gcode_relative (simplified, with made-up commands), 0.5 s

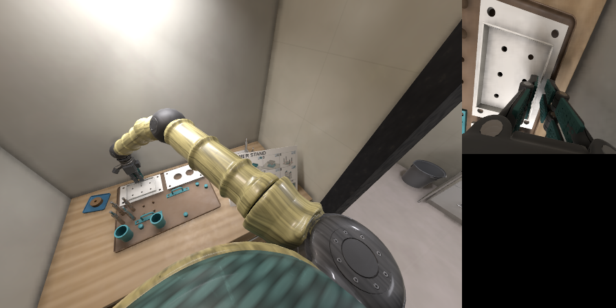R 935 72 64, -1 0 -100, 99 -17 -1, 16. Base. Head -36 43. Camera 118 -49 828, 59 -42 -68, -58 -81 0

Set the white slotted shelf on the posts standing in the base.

G91 G1 X-0.3 Y0.7 Z-11.2 A0.0 B-0.3 C0.0 S15.7
